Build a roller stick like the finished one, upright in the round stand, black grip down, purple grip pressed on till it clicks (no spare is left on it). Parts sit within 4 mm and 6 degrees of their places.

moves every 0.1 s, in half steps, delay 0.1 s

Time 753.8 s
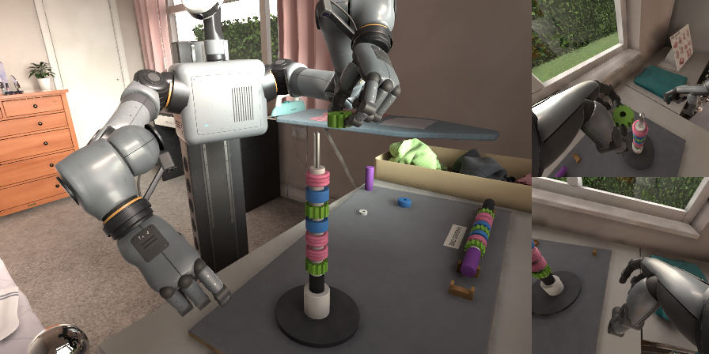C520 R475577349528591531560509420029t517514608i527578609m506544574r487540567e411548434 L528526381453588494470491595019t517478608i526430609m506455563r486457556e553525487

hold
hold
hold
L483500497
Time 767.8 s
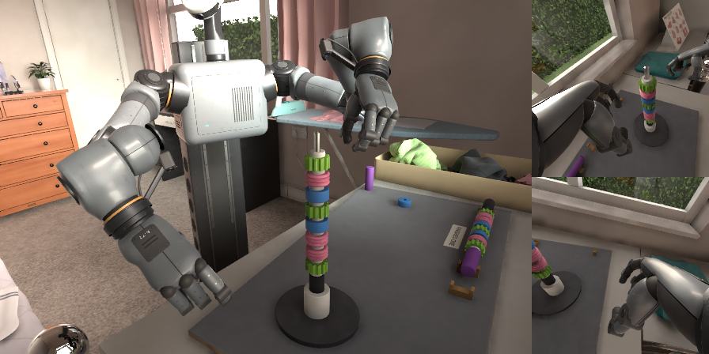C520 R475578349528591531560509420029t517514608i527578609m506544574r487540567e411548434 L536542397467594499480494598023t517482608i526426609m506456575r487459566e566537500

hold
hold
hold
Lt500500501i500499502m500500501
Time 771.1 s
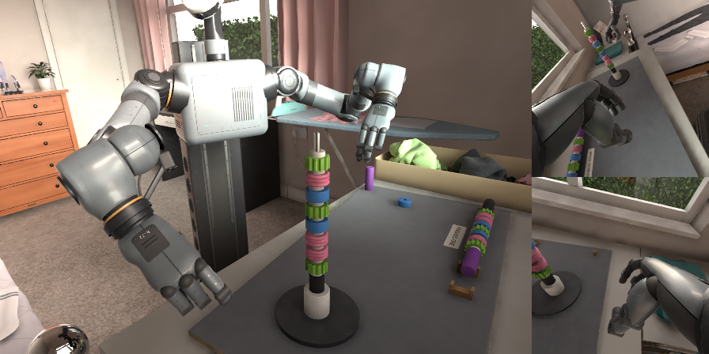C520 R475577349528591531560509420029t517514608i527578609m506544574r487540567e411547434 L567570480488599503546503589039t516481623i526425625m506425625r487460567e575554578

L535534596498524494500e455526564
L536532598498522494500
L536532598498522494500
L536534598498524494500
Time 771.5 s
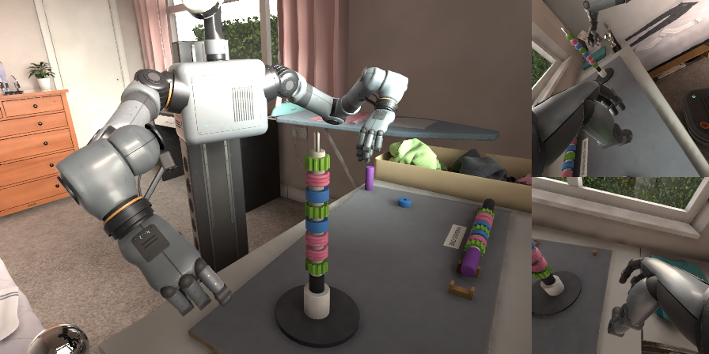C520 R475577349528591531560509420029t517514608i527578609m506544574r487540567e411547434 L575577501493600502561503579039t517481623i526425625m506425625r487460567e565559592

L536534598498524494500
L535534596498524494500
L535532596498522494500
L533530590499520496500e472472547
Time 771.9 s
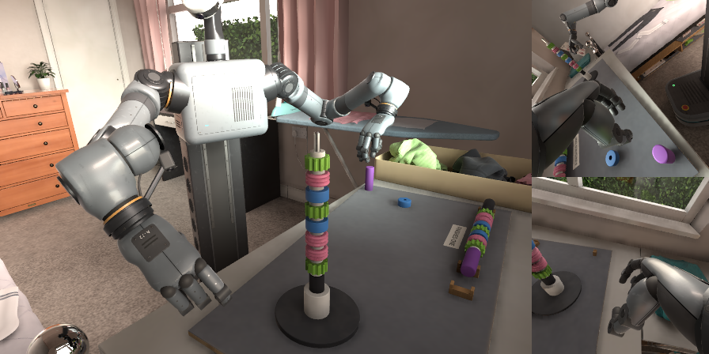C520 R475577349528591531560509420029t517514608i527578609m506544574r487540567e411547434 L582584519498600500572501569039t517481623i526425625m506425625r487460567e554561602

L525524568500516497500e485466538
L516514543500510497500
L508508521500506497500
hold
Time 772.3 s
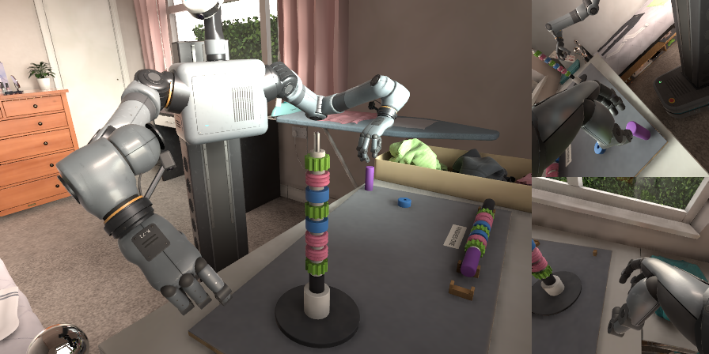C520 R476577349528591531560509420029t517514608i527578609m506544574r487540567e411548434 L586587529500600500578500562039t517481623i526425625m506425625r487460567e552557608

hold
hold
hold
L502510499
L503522498
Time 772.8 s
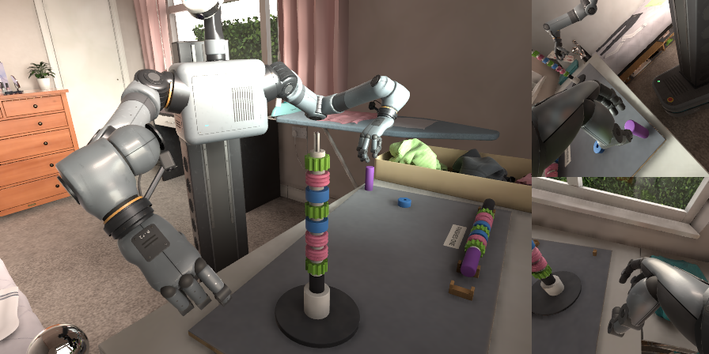C520 R475577349528591531560509420029t517514608i527578609m506544574r487540567e411548434 L586588529500600500578500562039t517481623i526425625m506425625r487460567e552557607

L503538498
L503550498
L502554499
L500552500
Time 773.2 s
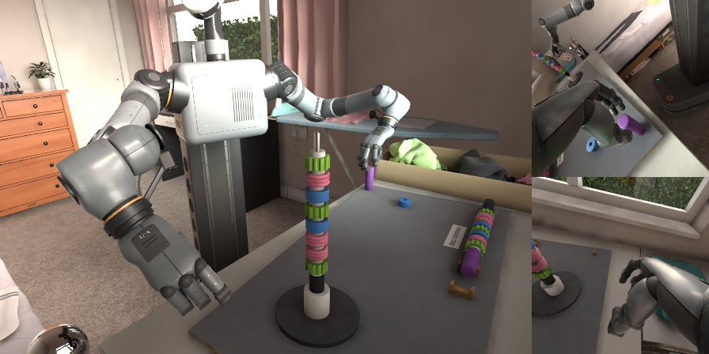C520 R475577349528591531560509420029t517514608i527578609m506544574r487540567e411548434 L587598529500600500578500562039t517481623i526425625m506425625r487460567e550559607

L498542501
L498528501t500498500i500503500m500503500
L500514500500498500500t500495500i500505500m500505500
Lm500505500
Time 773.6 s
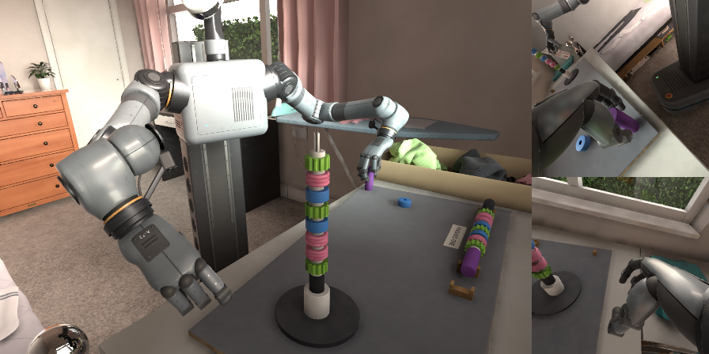C520 R475577349528591531560509420029t517514608i527578609m506544574r487540567e411548434 L586605529500600500578500563035t517480623i526427625m506427625r487460567e549561607

L500500500500496500500t500496500i500505500m500505500
Lt500497500i500505500m500505500
L500498500500496500500t500497500i500505500m500505500
Lt500497500i500505500m500505500
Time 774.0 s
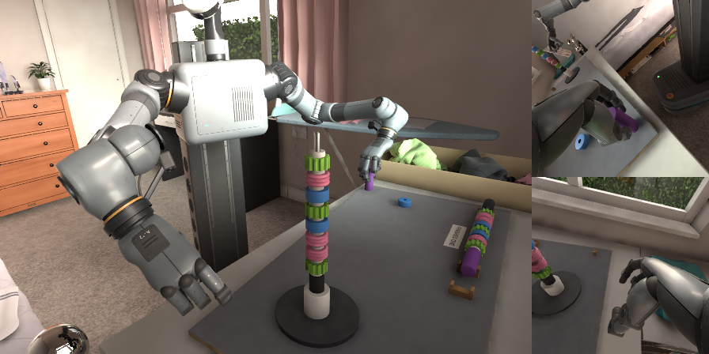C520 R475577349528591531560509420029t517514608i527578609m506544574r487540567e411548434 L586605529500600500576500565025t517475623i525433625m506434625r487460567e549561607

L500500500500496500500t500496500i499505500m500505500
Lt500501500i500501500m500505500
L498500501500498500500t500498500i500502500m500501500
L498500501500496500500t501493499i500503499m500502499r500500499
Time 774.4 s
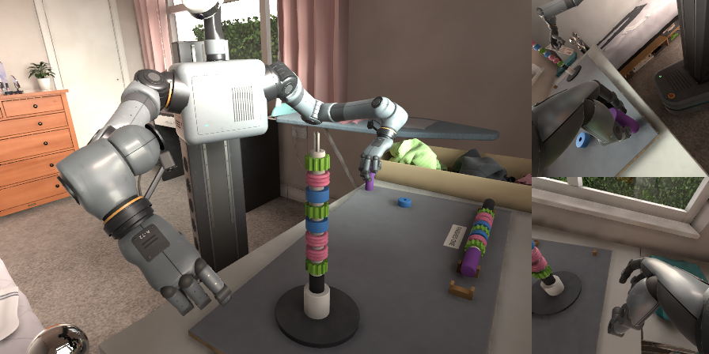C520 R475577349528591531560509420029t517514608i527578609m506544574r487540567e411548434 L586605529500600500575500566023t517476624i525435625m506437625r487460567e548561607

Lt501488497i500505498m500503498r500500497
L500498500500498500500t501491498m500503498
L500490500t501490498i499506499m500505499r500500497
L500478500m500505498r500500497
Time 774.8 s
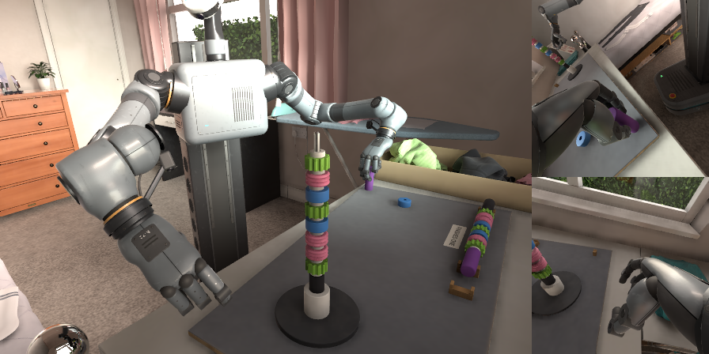C520 R476577349528591531560509420029t517514608i527578609m506544574r487540567e411548434 L586604529500600500573500568021t517474623i525436625m506437625r487460564e548561607

L500462500r500500497
L500452500r500500497
L500466500r500500497
Lt501488497i499507498
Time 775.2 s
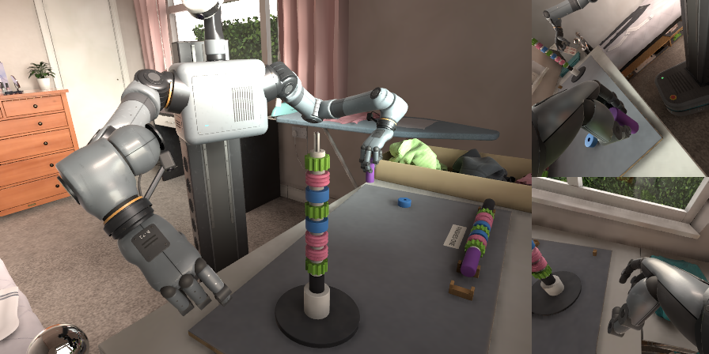C520 R475577349528591531560509420029t517514608i527578609m506544574r487540567e411548434 L586596529500600500574500568020t517474624i525436625m506438624r487460560e549559608

Lt501487497m500505498r500499497
hold
L499498498500498500500t502483495i499509497m500508497
L494492485500496500500t504470489i499516494m500514494r500499500
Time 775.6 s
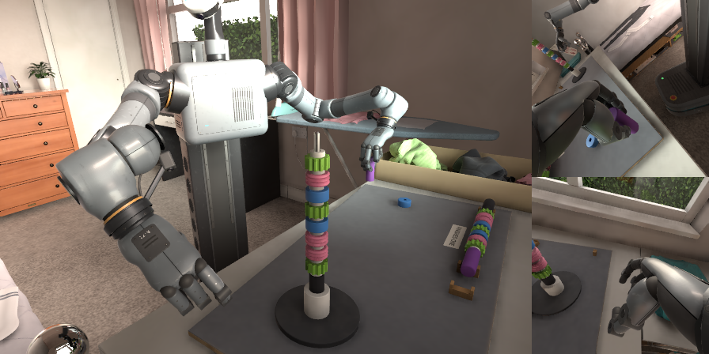C520 R476577349528591531560509420029t517514608i527578609m506544574r487540567e411548434 L586596529500600500573500568020t517474623i525436625m506437624r487459557e549559608

L487482468500494500500t506457480i498523491m500520490
L476468443500488500500t506457479i498523490r500499500
L468456422500482500500m500521489r500499499
L465450410499480498500i498524490
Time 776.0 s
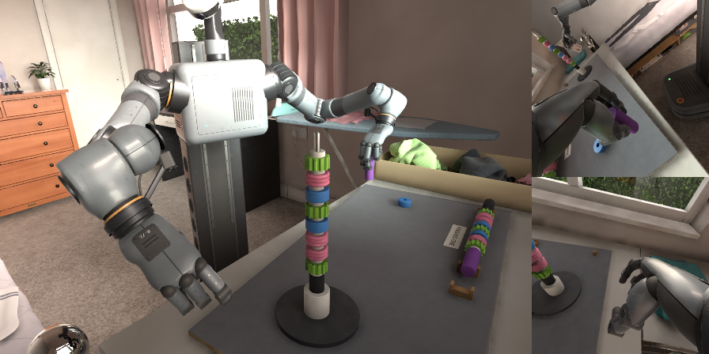C520 R476577349528591531560509420029t517514608i527578609m506544574r487540567e411548434 L582590517500600501567500574018t516472623i525437625m506438624r486457557e553560604

L463450408499480498500e544490468
L462450409498480501500
L462448406498478501500
L462448406497478500500
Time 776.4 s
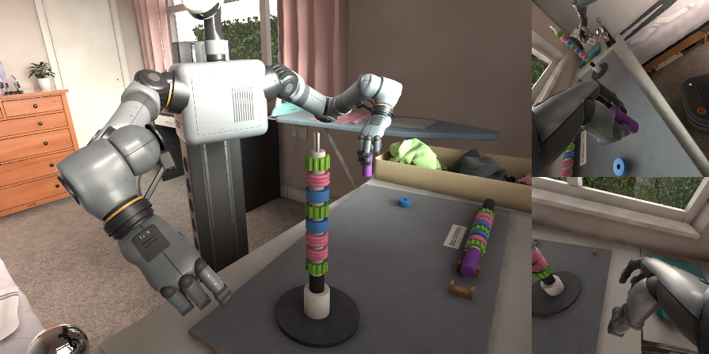C520 R475577349528591531560509420029t517514608i527578609m506544574r487540567e411548434 L573578497500600501554499584018t516472623i525437625m506438624r486457557e564557595

L463448408497480500500
L463448408497480500500
L462448406497480500500
L462448406498478501500
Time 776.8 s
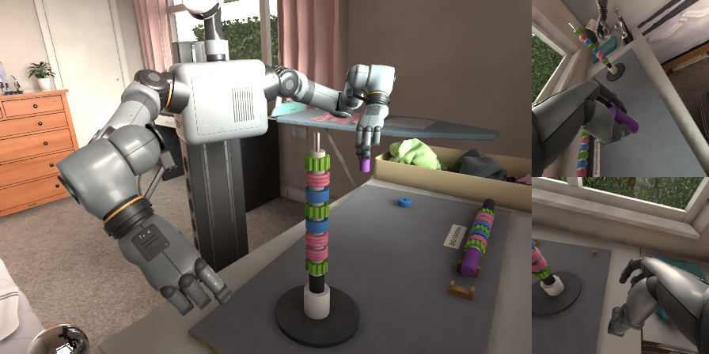C520 R475577349528591531560509420029t517514608i527578609m506544574r487540567e411548434 L565567476500600501541499591018t516472623i525437625m506438624r486457557e576549581

L463448408498478501500
L463448408497480500500
L462448406497480500500e526476395
L464448405497478500500e515488383
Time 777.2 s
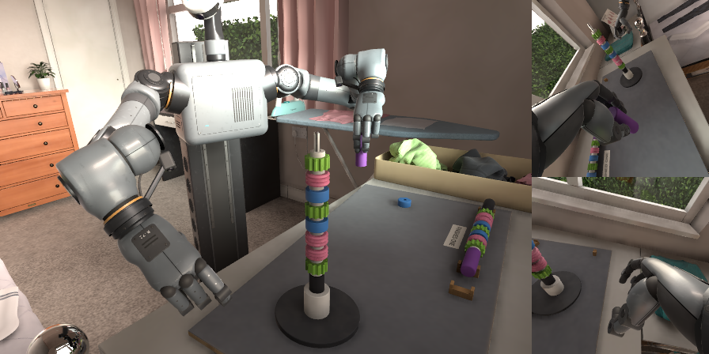C520 R476577349528591531560509420029t517514608i527578609m506544574r487540567e411548434 L556556456500600501526499597018t516472623i525437625m506438624r486457557e585540560

L462448406497478500500
L462448406497480500500
L461448405498480501500
L461448408500480500500
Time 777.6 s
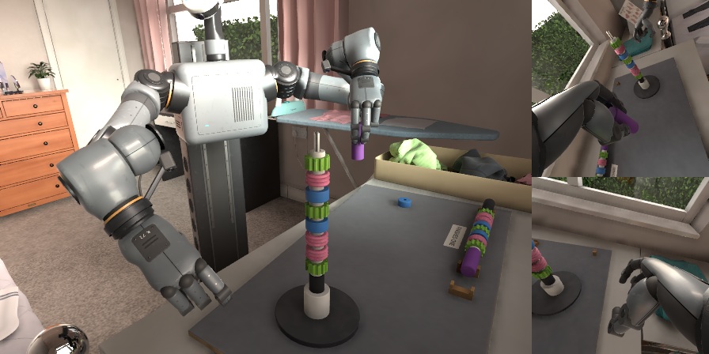C520 R476577349528591531560509420029t517514608i527578609m506544574r487540567e411548434 L548545436499600501510500599018t516472623i525437625m506438624r486457557e584537534

L461448408499480498500
L462448406497480500500
L462448406497480500500
L461448408499478498500
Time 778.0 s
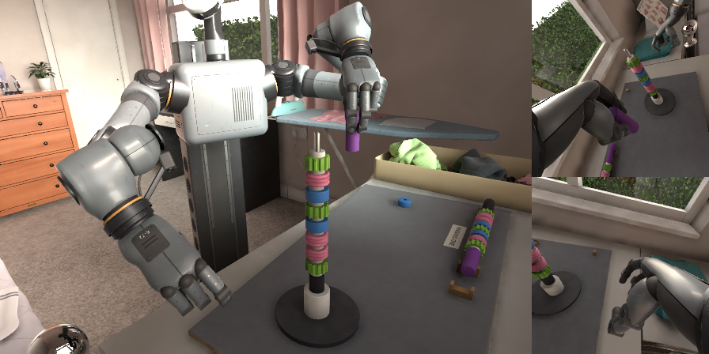C520 R476577349528591531560509420029t517514608i527578609m506544574r487540567e411548434 L539532413500600500493500600018t516472623i525437625m506438624r486457557e576529511

L461448408499478498500
L459448406499480498500
L461450408499480498500
L462450409497480500500
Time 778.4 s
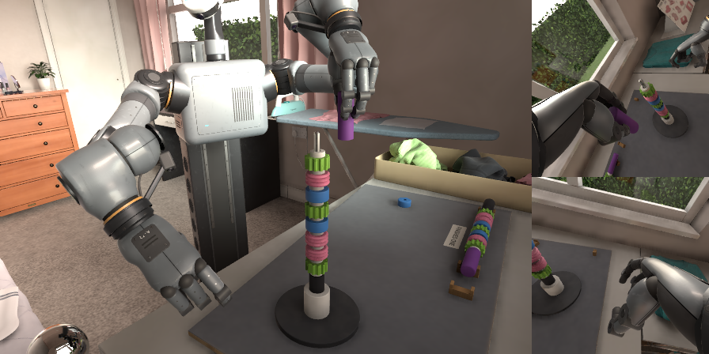C520 R475577349528591531560509420029t517514608i527578609m506544574r487540567e411548434 L531522395500600501479499598018t516472623i525437625m506438624r486457557e560517492

L465454414497482500500t508458479
L473464435499486498500
L482476458499490498500
L493490480
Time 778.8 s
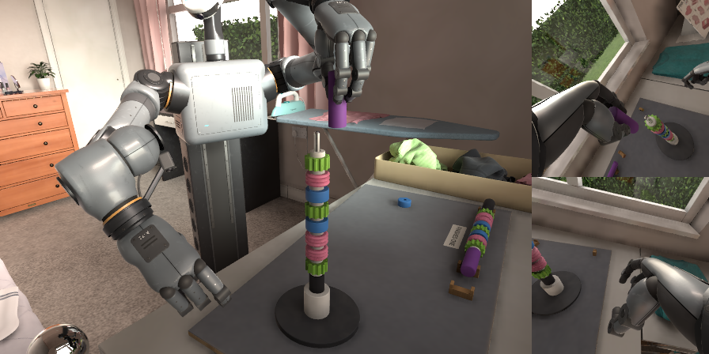C520 R475578349528591531560509420029t517514608i527578609m506544574r487540567e411548434 L525514380500600501468499595018t517472623i525437625m506438624r486457557e541506482

L499498496
hold
hold
hold
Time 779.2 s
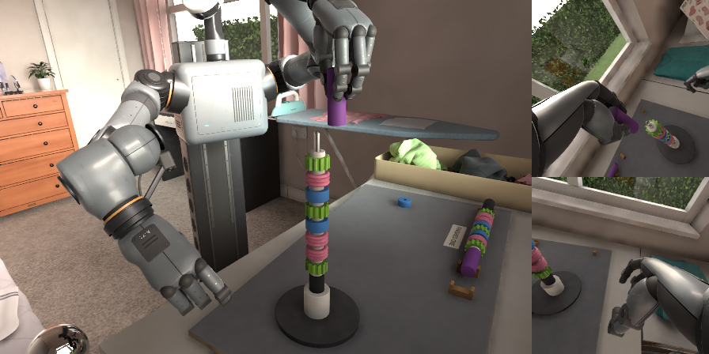C520 R476577349528591531560509420029t517514608i527578609m506544574r487540567e411548434 L525514380500600500468500595018t517472623i525437625m506438624r486457557e540505482

hold
hold
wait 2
L487498499498500501500
L473498497
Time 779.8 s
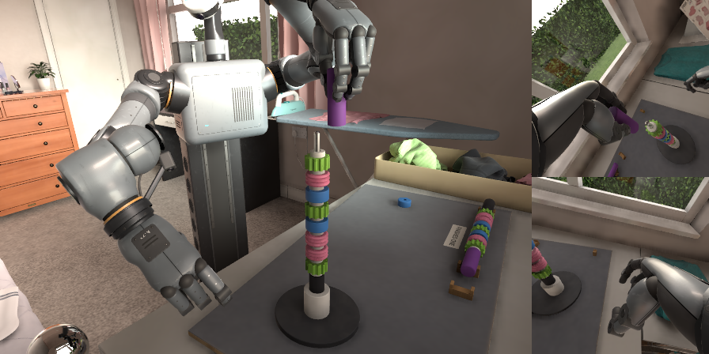C520 R476577349528591531560509420029t517514608i527578609m506544574r487540567e411548434 L524514380500600499468500595018t517472623i525437625m506438624r486457557e540506482

L469500498497500502500
L472502498
L482504498500500503500
L490504500
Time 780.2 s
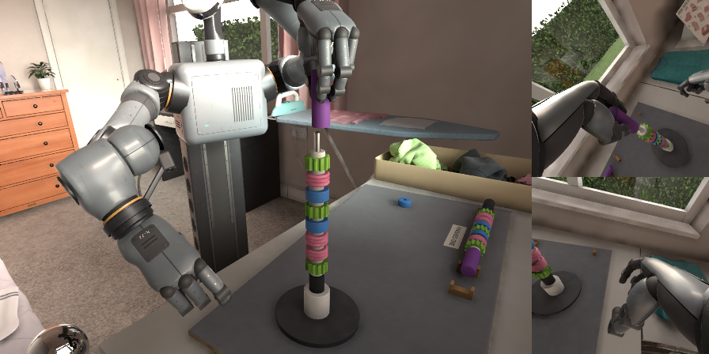C520 R475577349528591531560509420029t517514608i527578609m506544574r487540567e411548434 L518514379498600498468501595018t517472623i525437625m506438624r486457557e538506481

L496506501
L498510501
L501516502
L501520502
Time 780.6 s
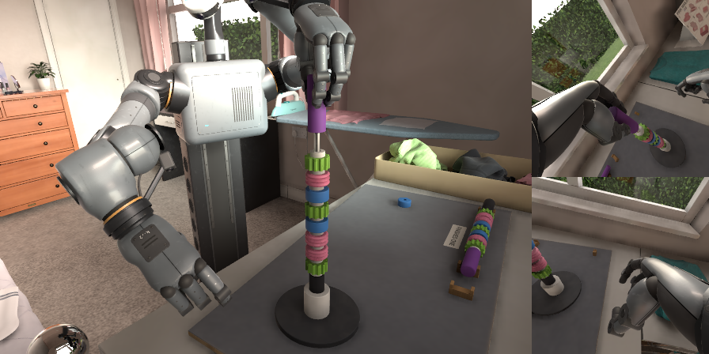C520 R475577349528591531560509420029t517514608i527578609m506544574r487540567e411548434 L517517379498600498468501595018t517472623i525437625m506438624r486457557e539508481

L500514500
hold
hold
hold
hold
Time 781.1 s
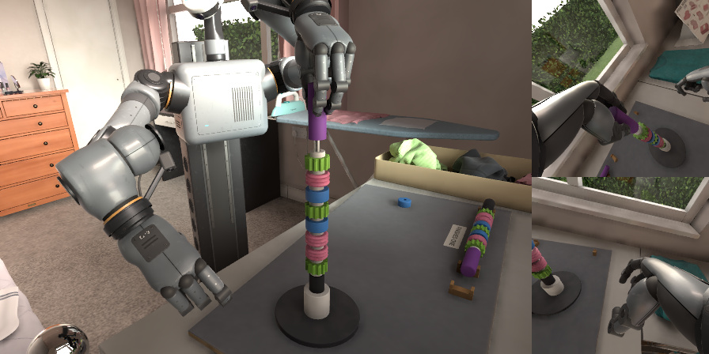C520 R475577349528591531560509420029t517514608i527578609m506544574r487540567e411548434 L517519379498600498468501595018t517472623i525437625m506438624r486457557e539509481

L501510502
L501520502
L500524500
L502522499e511508505
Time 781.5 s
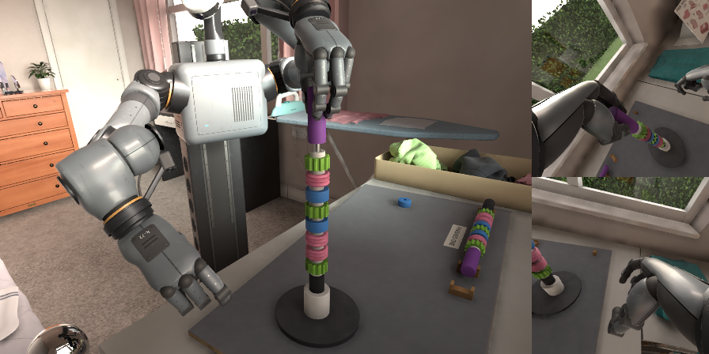C520 R475577349528591531560509420029t517514608i527578609m506544574r487540567e411548434 L518521379498600498468501595018t517472623i525437625m506438624r486457557e541512481

L500520500
L501520502
L500526500
L502530496
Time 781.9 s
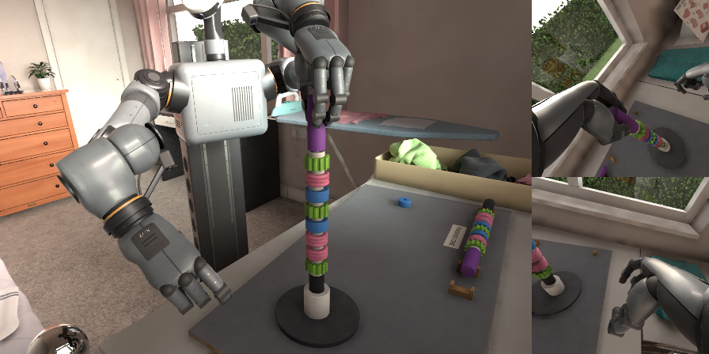C520 R475577349528591531560508420029t517514608i527578609m506544574r487540567e411547434 L517523380498600497468502595018t517472623i525437625m506438624r486457557e542512482

L502534496t506458479i498524490
L502536496
hold
L504534495
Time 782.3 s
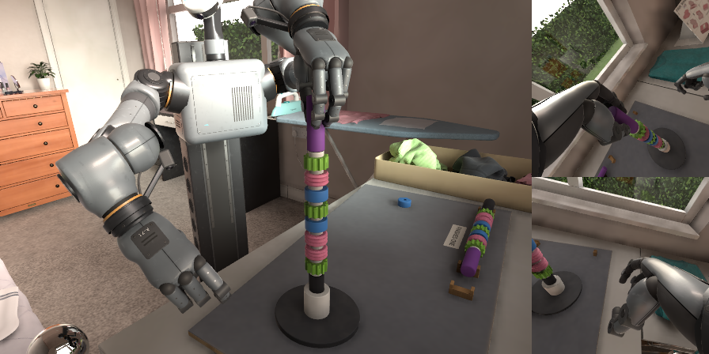C520 R475577350528591531560508420029t517514608i527578609m506544574r487540567e411548434 L517524380498600496468503595018t516472623i525437625m506438624r486457557e542513482

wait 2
L504528495
L504522495
L504512495
L502502496
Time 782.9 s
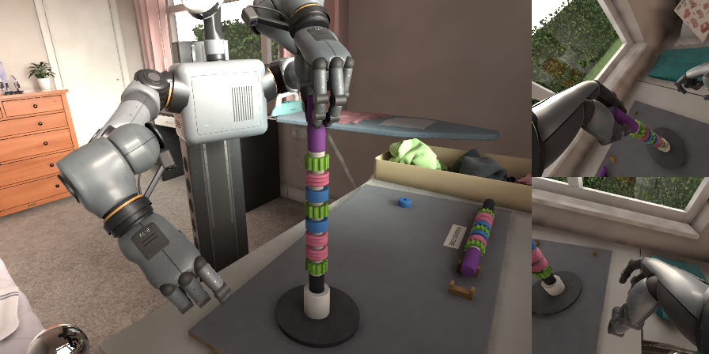C520 R475577349528591531560509420029t517514608i527578609m506544574r487540567e411548434 L518523379498600497468502595018t516472623i525437625m506438624r486457557e542512482

L500496497
L500490500
L500488503
L500488503
